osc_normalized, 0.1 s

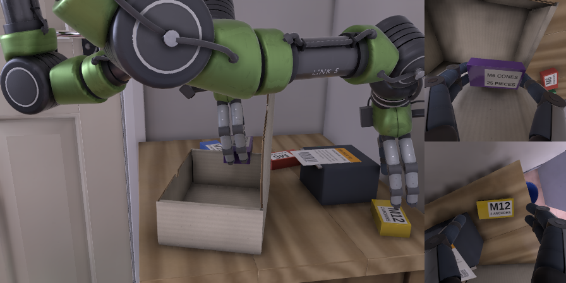R 722 32 79, 17 -4 -98, -24 -97 0, 105, tips 0 -62 145, 12 61 147, -12 61 147. L 477 134 114, 17 -4 -98, 23 97 0, 83, tips 0 50 145, 12 -49 146, -12 -49 146. Base. Camera 361 -601 377, 9 94 -33, 100 -9 0

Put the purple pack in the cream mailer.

[0.000, 0.000, 0.000, 0.000, 0.000, 0.000, -0.68, 0.000, 0.000, 0.000, 0.000, 0.000, 0.000, 0.000, 0.000, 0.000, 0.005, -0.006, 0.000, 0.010, -0.001, -0.012, -0.07, 0.000, 0.000, 0.000, 0.000, 0.000, 0.000, 0.000, 0.000, 0.000, 0.000, 0.000, 0.000]
